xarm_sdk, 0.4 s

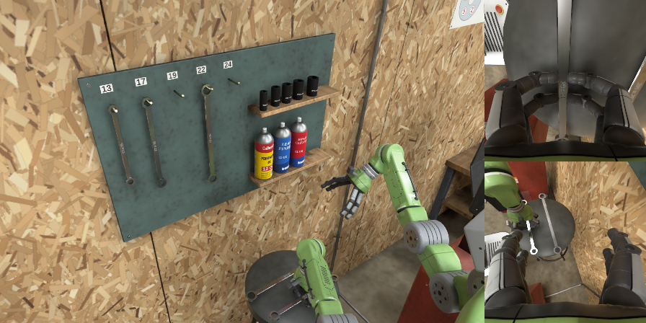R 649 -280 1066, 27 64 -72, 95 -27 12, 126, tips 18 -74 147, 18 74 147, -18 74 147, -18 -74 147. L 541 -65 769, 0 0 -100, 100 0 0, 10, tips 18 10 129, 18 -17 129, -18 -17 129, -18 10 129. Camera -1 543 1885, 71 -45 -54, -54 -84 -1
right.set_servo_cartesian([649.3, -279.9, 1065.8, 170.6, -43.1, 80.5])
right.set_gripper_position(850)
right.move_thumb(18.4, -73.8, 146.7)
right.move_index(18.4, 73.6, 146.7)
right.move_middle(-18.4, 73.6, 146.7)
right.move_ring(-18.4, -73.6, 146.7)
left.set_servo_cartesian([541.5, -64.6, 768.9, -179.9, 0.1, 90.1])
left.set_gripper_position(70)
left.move_thumb(18.5, 9.8, 129.0)
left.move_index(18.4, -16.6, 128.9)
left.move_middle(-18.4, -16.8, 129.0)
left.move_ring(-18.4, 10.0, 129.3)

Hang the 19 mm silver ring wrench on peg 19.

right.set_servo_cartesian([648.6, -279.8, 1066.1, 170.5, -43.1, 80.6])
left.set_servo_cartesian([541.3, -65.1, 797.0, -180.1, 0.1, 89.9])
left.set_gripper_position(0)
left.move_thumb(18.4, -5.6, 117.6)
left.move_index(18.4, 9.6, 110.5)
left.move_middle(-18.4, 9.8, 110.4)
left.move_ring(-18.4, -16.8, 108.6)
